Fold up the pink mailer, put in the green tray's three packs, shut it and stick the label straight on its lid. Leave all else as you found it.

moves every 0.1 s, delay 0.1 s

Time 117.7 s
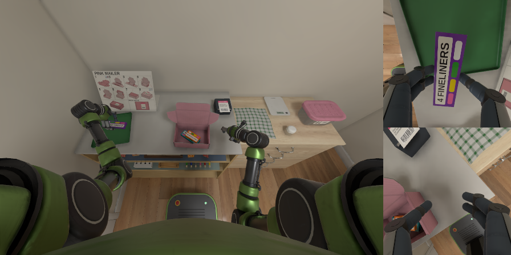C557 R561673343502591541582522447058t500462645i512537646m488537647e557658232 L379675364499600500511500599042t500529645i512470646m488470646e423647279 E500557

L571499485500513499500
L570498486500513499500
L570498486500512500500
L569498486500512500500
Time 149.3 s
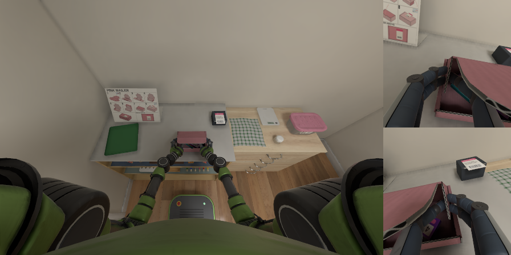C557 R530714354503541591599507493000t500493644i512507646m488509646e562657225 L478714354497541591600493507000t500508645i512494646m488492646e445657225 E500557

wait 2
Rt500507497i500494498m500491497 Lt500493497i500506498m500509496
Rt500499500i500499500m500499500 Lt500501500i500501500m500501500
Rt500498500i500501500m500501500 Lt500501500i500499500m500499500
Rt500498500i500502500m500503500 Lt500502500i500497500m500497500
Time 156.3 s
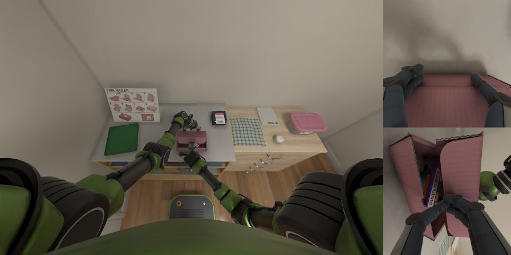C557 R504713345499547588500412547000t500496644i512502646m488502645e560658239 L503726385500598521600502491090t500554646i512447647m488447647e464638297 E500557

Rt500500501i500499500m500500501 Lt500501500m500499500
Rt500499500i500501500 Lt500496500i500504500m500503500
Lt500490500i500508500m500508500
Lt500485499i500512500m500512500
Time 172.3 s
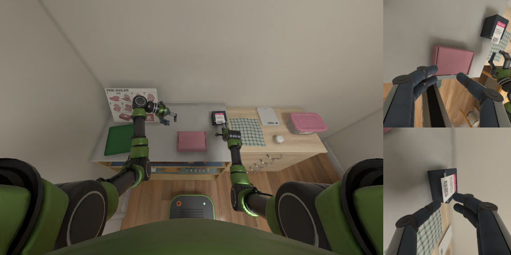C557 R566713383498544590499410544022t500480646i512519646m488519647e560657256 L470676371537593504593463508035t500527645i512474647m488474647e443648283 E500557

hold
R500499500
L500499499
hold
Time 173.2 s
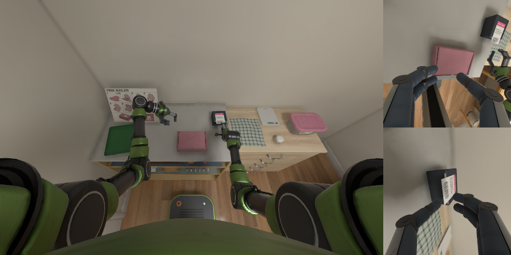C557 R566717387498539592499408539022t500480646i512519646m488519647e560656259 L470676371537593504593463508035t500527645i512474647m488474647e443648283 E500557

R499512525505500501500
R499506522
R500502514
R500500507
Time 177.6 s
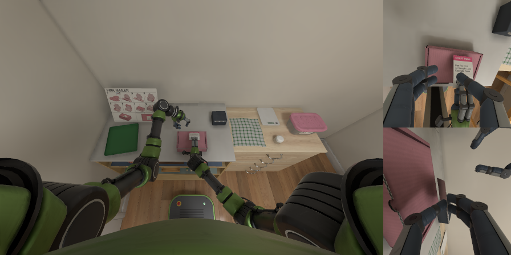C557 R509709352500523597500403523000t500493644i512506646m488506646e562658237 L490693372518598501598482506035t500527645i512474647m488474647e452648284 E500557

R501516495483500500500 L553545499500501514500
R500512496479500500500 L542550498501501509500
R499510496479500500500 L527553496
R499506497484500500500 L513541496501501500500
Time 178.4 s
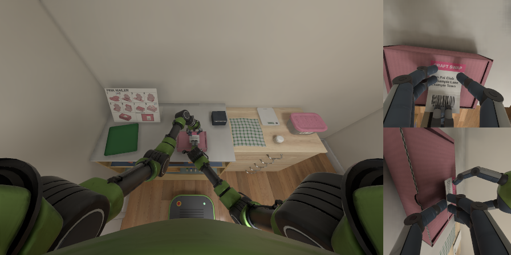C557 R509717350500550586500414550000t500493644i512506646m488506646e558658241 L509718371504600501600496503035t500527645i512474647m488474647e464643289 E500557

hold
hold
L500509499
Rt500505498i500495498m500495498 L500518499
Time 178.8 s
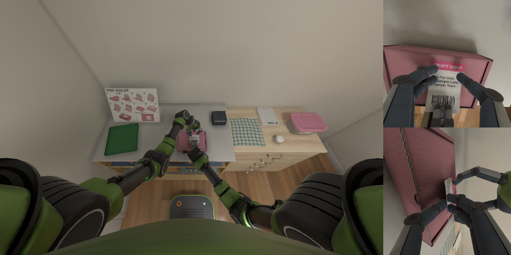C557 R509717350500550586500414550000t500493644i512506646m488506646e558658242 L509718371504600501600496503035t500527645i512474647m488474647e464643290 E500557

R500499499t500502499i500498499m500498499 L500517499
R500498500t500499500i500501500m500501500 L500511499500500501500
R500498500t500498500i500502500m500502500 L500509499500500502500i500499501
R500498501t500497500i500504500m500504500
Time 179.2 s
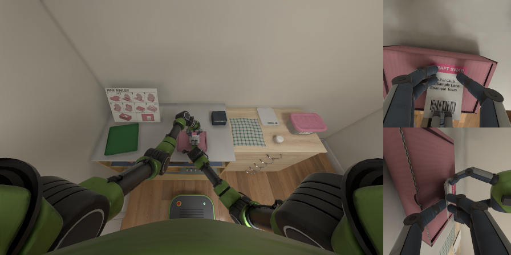C557 R509717351500550587500413550000t500491645i512507646m488507646e558658243 L509721373503600502600497504034t500527645i512475645m488475646e465642292 E500557

R500498501t500496499i500505500m500505500 L501508499499500501500m500498501
R500498501t500495500i500505500m500505500 L500508498499500501500i500498502
R500497501t500495500m500504500 L500508498499500501500t500501501
Rt500496501 L500508498500500501500t500502501m500499501
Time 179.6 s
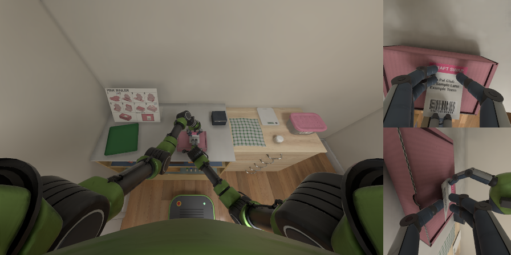C557 R509716352500550587500413550009t500486645i512512646m488512646e558658243 L509721373500600501600500504034t500526645i512474646m488474646e465641293 E500557

R500498500t500497501i500502501 L499508498500500502500m500499501
R500498499
R500498498 L499508498499500502500t500504502i500499502
hold
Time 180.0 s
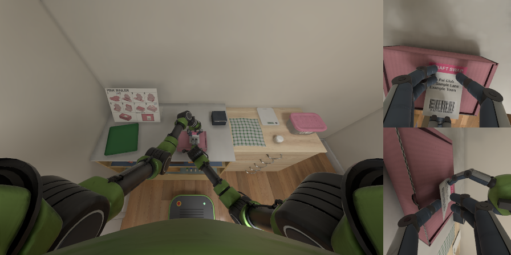C557 R509716352500550587500413550014t500482646i512514647m488513646e558658243 L509721373499600502600501504034t500525645i512474646m488474647e466641293 E500557

R500499497
R500499497t500502499 L498509498499500500500t500505502m500501500
R500499496 L498509498499500499500t500506502i500499501
R500499496t500503499 L498509498499500498500
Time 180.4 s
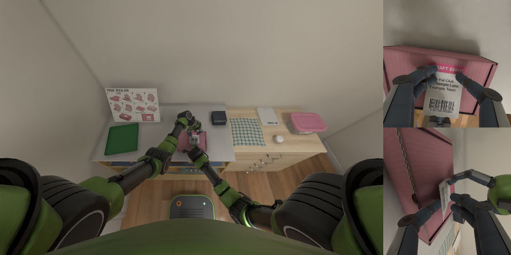C557 R509715351500550587500413550015t500482646i512514647m488513646e558658243 L509721373498600502600501504034t500525645i512474647m488473647e466641293 E500557

R500499496 Lt500507502
R500498495t500503499
Rt500503499
R500499495t500504498 Lt500507501i500498501
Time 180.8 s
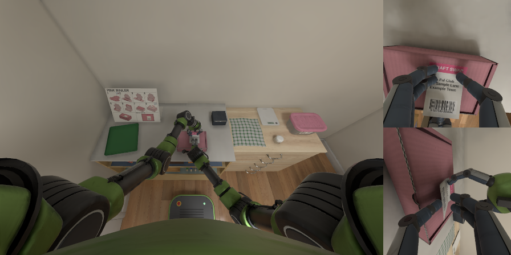C557 R509715351500550587500413550014t500482646i512514647m488513646e559658242 L509721373500600501600500504034t500526646i512474647m488474647e465642293 E500557

R500499495
R500499494 Lt500508501
R500498492t500504498
R501497490
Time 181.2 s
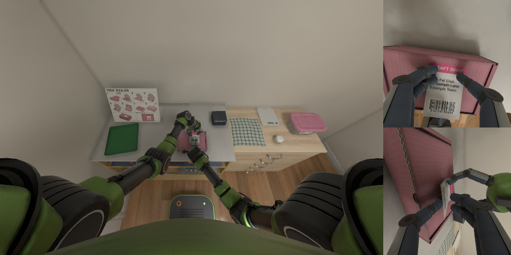C557 R509715350500550587500413550013t500483646i512514647m488513646e559658242 L509721373500600501600500504035t500527645i512475646m488474647e465642292 E500557

R501497489 Lt500507502m500499500
R501496490t500500501 Li500497502
R500497483
R500495475t500498501
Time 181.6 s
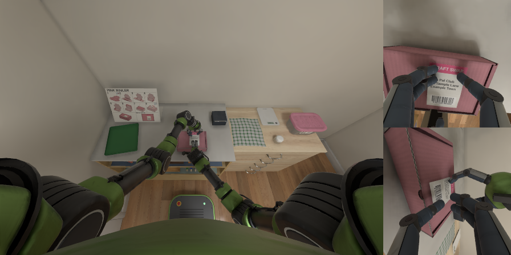C557 R509714347500550587500413550010t500486645i512514647m488513646e560658240 L509721373500600502600500504036t500527645i512475646m488474646e465641293 E500557

R500496478t500499500 Li500496502
hold
Lt500506502
R501500500
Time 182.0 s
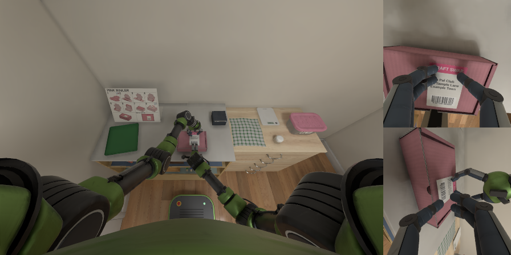C557 R509713341500550587500413550012t500485645i512514647m488513646e564658236 L509721373500600502600500504036t500527646i512475646m488474646e465641293 E500557

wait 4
Li500496501
Lt500507501
hold
L499509497i500496502
hold
Li500495502
hold
R510498497t500491500i500508499m500509500 L500504497
R526494490t500486500i500514499m500515500 L501495497
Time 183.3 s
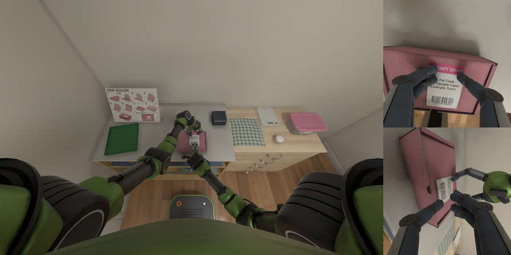C557 R509713340500550587500413550012t500485645i512514647m488513646e564658236 L509721373500600502600500504036t500527645i512474646m488474646e465642293 E500557

R542491488498502502500i500512500 L504490494500501498500
R550487493495504505500 L510489491503501494500t500503501
R553485501492506509500 L514490487506501489500t500496499i500503499m500502500
R553484509491508511500 L516494485507500487500t500490497i500509497m500505499
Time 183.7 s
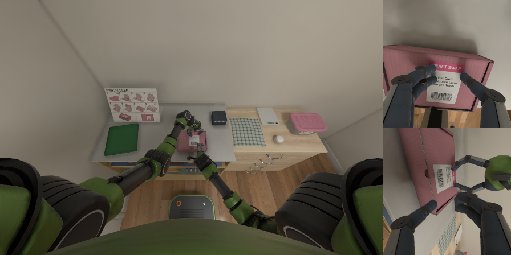C557 R520710337500552585503415552038t500472645i512526646m488527646e568657226 L510719371503600502600497503044t500533647i512470648m488474646e464643288 E500557

R553485514490509511500i500501500 L513501488506500489500t500496499i500504499m500501500
R552485517489510511500 L508512493t500498500m500499500
R552486518489510511500 L503517498501500497500
R553486518489510512500 L501514499498500499500i500499500
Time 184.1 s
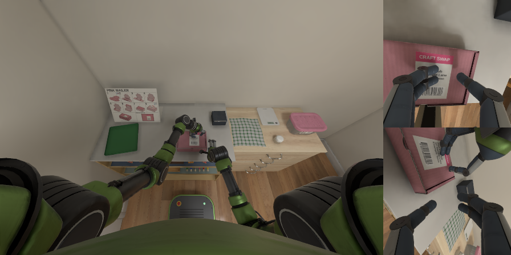C557 R538705342500562578519423561040t500471645i512528647m488528646e563657225 L515718368515599509599485503035t500527645i512475647m488476646e462648283 E500557

R544488515491508510500 L500507500496500499500m500498501
R528493509494505506500 L500506499495500499500i500498501m500497502
R512497504 L500506499494500499500i500497501m500496502
L500506499494500500500
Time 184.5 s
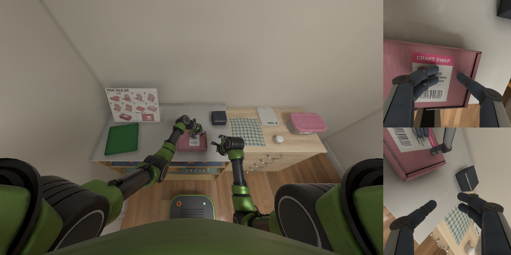C557 R553702347499570571533433566040t500471645i512528647m488528646e559658233 L516720368516599506599484503034t500527646i512476645m488477645e463646286 E500557

L500506499494501500500i500497502m500495502
L500506499494501499500m500495503
L499506499494500499500i500496503m500495503
L499507499494500499500m500494502
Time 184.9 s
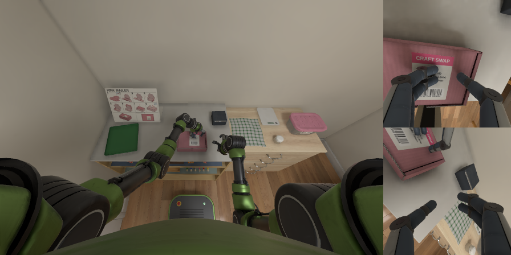C557 R554701347500571571534434567040t500471645i512528647m488528646e559658233 L516720369515599500599485504034t500527646i512475645m488476646e464644290 E500557

L499502498495500499500
L499494498i500496503
L493491492500501503500i500495503m500494501
L482494482505501509500m500499500
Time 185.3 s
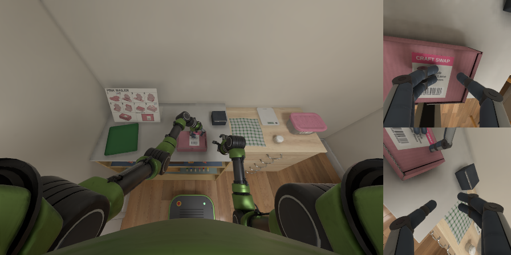C557 R554701347500571571534434567040t500471645i512528647m488528646e558658233 L516720369515599495599485505036t500527646i512475646m488472648e464642292 E500557

L478502478507501512500i500499500m500503499
L483513482i500502499
L491516491503500505500i500503498
L497513498
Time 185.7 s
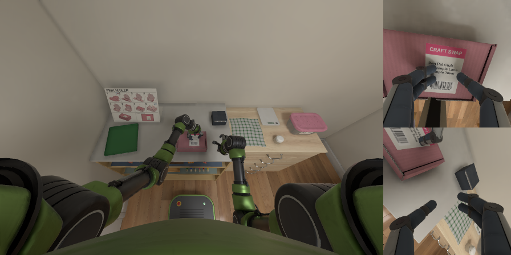C557 R554701346500571571534434567040t500471645i512528647m488528646e558658232 L510720363505600500600495504038t500527646i512472648m488472647e462648282 E500557

L500510499500500502500
L501509499499500502500
L501508499499500502500
L500508499499500502500i500499502
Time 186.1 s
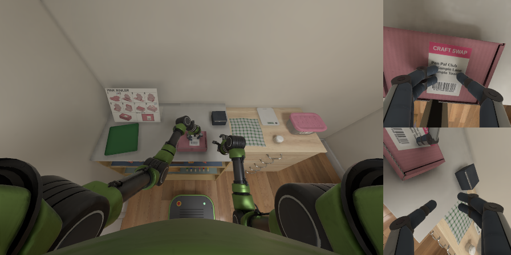C557 R554701347500571571534434567040t500471645i512528647m488528646e559658234 L509721364502600502600498504035t500527645i512475645m488474646e463648283 E500557

L500508498499500502500
L500508498499500502500
L500508498499500502500t500502501
L499508499499500502500
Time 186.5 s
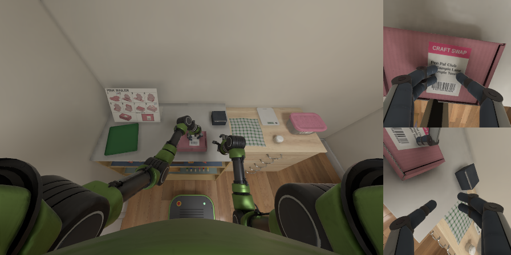C557 R554701347500571571534434567040t500471645i512528647m488528646e558658234 L509721364499600502600501504035t500526645i512474646m488473647e463647283 E500557

L499504498499500502500t500503501
L499495498499500502500m500501500
L499491489499500499500t500504501
L499491471499500495500
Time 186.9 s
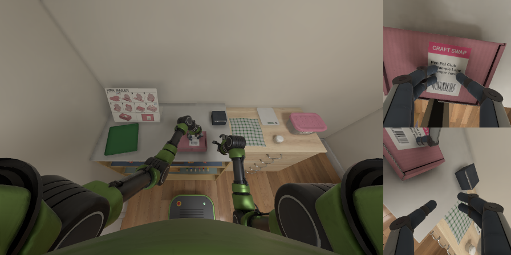C557 R554701347500571571534434567040t500471645i512528647m488528646e558658233 L509721363498600501600502504035t500526645i512474647m488474647e463647283 E500557

L498499464500500493500t500501500i500500499
L498511471t500499500
L499515486
L500512496500500500500
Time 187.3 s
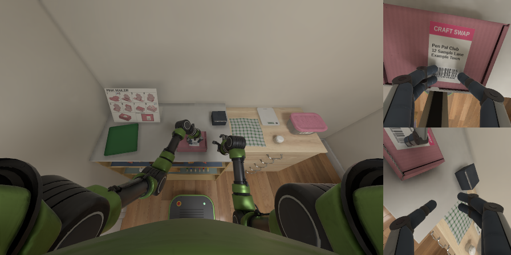C557 R554701346500571571534434567040t500471645i512528647m488528646e558658232 L509720354503600501600497504038t500529646i512474647m488474647e460652272 E500557

Lt500499500
L501509499499500502500i500500501
L501508499499500502500
L500508499499500502500i500500502
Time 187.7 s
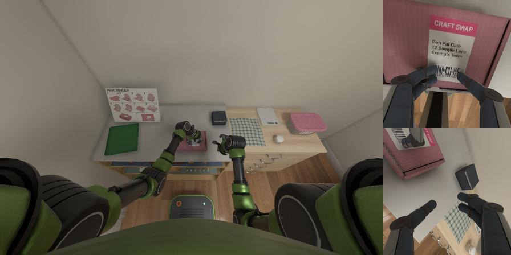C557 R554702347500571571534434567040t500471645i512528647m488528646e559658234 L509721354502600502600498504036t500527646i512474645m488474646e460652273 E500557

L500508499499500502500m500500501
L500508499499500502500
L500508499499500503500
hold
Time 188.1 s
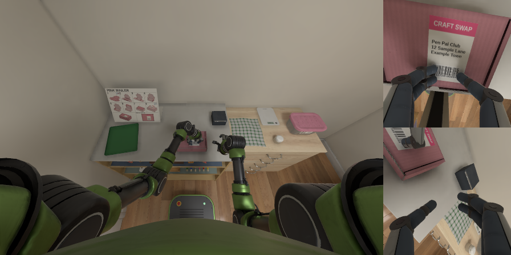C557 R554701347500571571534434567040t500471645i512528647m488528646e559658234 L510721354500600501600500504036t500526645i512473646m488473647e461652274 E500557

L499504498499500502500m500501500
L498495498t500502501
L501490499499500499500i500502501
L507489499500500493500i500501500
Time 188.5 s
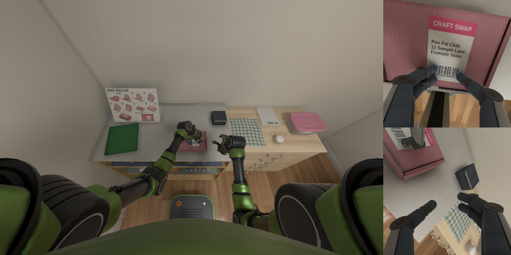C557 R554701347500571571534434567040t500471645i512528647m488528646e558658233 L510721354498600501600502504036t500526645i512473647m488474647e461652273 E500557

L513490500501500488500i500500499
L515494499501500485500
L513500499501501487500t500499500
L508511499500501491500
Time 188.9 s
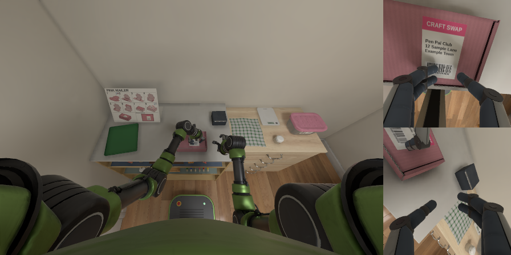C557 R554701346500571571534434567040t500471645i512528647m488528646e558658232 L513718353508600501600492504037t500528646i512474647m488474647e460652272 E500557

L503516499
L501513500
hold
L500507499
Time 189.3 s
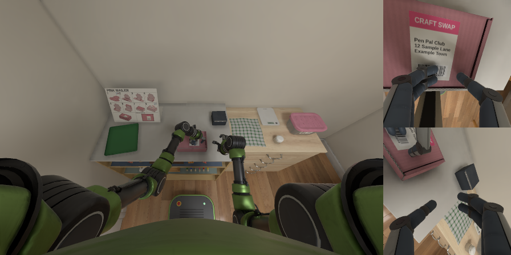C557 R554701347500571571534434567040t500471645i512528647m488528646e559658233 L516721354516599501599484503035t500527646i512475646m488475646e460652273 E500557

hold
Li500498502m500498501
Li500497502
hold
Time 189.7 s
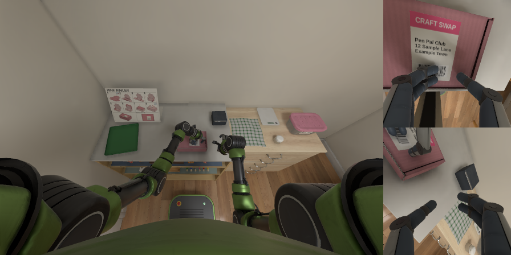C557 R554701347500571571534434567040t500471645i512528647m488528646e559658234 L516721354515599502599485504034t500527646i512476645m488475646e460652274 E500557

L500506499500500499500i500497503
Li500496503m500497502
hold
hold
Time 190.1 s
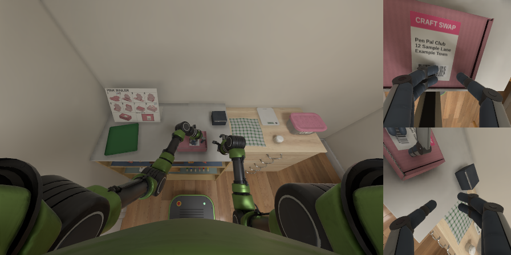C557 R554701347500571571534434567040t500471645i512528647m488528646e559658234 L516721354515599502599485504035t500527646i512475646m488475646e460652273 E500557

L500498499
L499488499i500495503
L494474499500500499500i500495502m500497501
L485462499502499499500i500498500m500500499
L469464497504498499500i500502498m500501499
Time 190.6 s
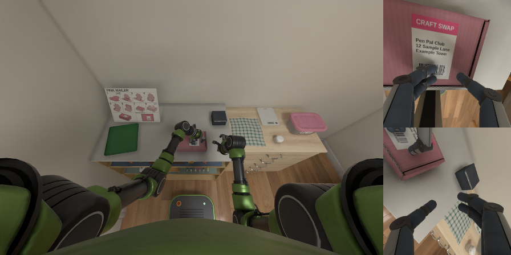C557 R554702346500571570534434567040t500471645i512528647m488528646e558658233 L515717353516599502599484504038t500527646i512471649m488473648e459652271 E500557

L454472496506497499500
L443481495507496499500i500502499m500501500
L439485496508496499500
L439486497508496499500
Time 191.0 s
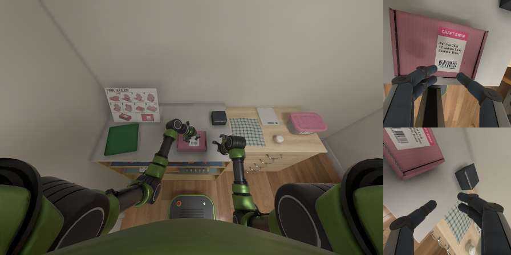C557 R554701346500571571534434567040t500471645i512528647m488528646e558658233 L502707353517598508598483506036t500527646i512473647m488473647e454655264 E500557

L439486498508496499500
L440486498508495500500
L440485497508495500500
L440485496508495500500
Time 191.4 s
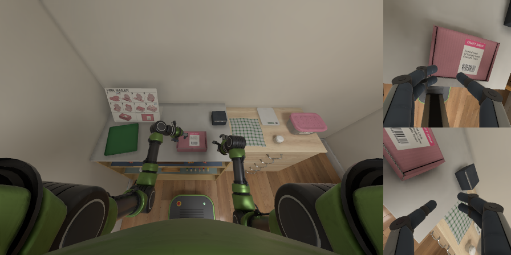C557 R554701346500571571534434567040t500471645i512528647m488528646e559658233 L482702353518597518598480509036t500527646i512474647m488474647e449657255 E500557

L442486496508496499500
L459490498
hold
L494498500
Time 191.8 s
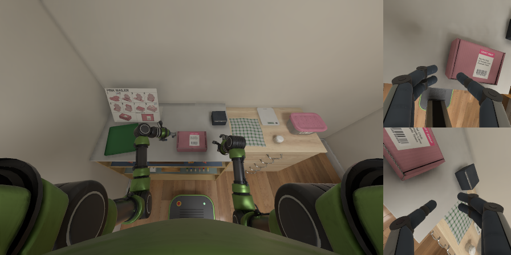C557 R554701347500571571534434567040t500471645i512528647m488528646e559658233 L463698352518594528597478512036t500527646i512474647m488474647e447658250 E500557

hold
hold
hold
hold
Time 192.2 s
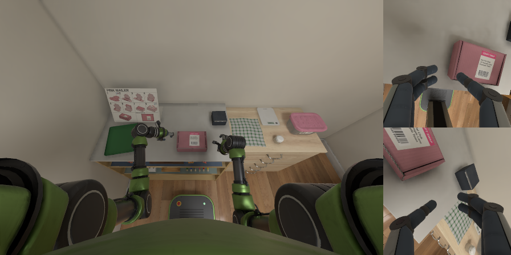C557 R554701347500571570534434567040t500471645i512528647m488528646e559658233 L461697352518594528597478512036t500527646i512474647m488474647e447658249 E500557

hold
hold
hold
hold
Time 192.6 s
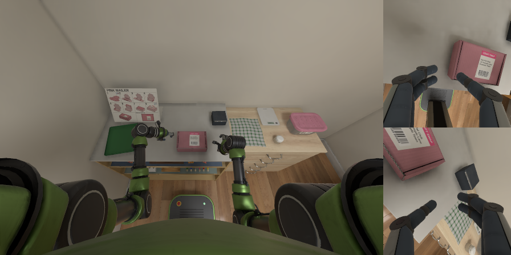C557 R554701347500571571534434567040t500471645i512528647m488528646e559658233 L461697352518594528597478512036t500527646i512474647m488474647e447658250 E500557

hold
hold
hold
hold
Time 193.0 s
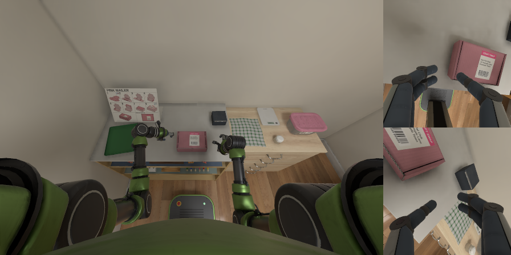C557 R554701347500571571534434567040t500471645i512528647m488528646e559658233 L461697352518594528597478512036t500527646i512474647m488474647e447658250 E500557

done
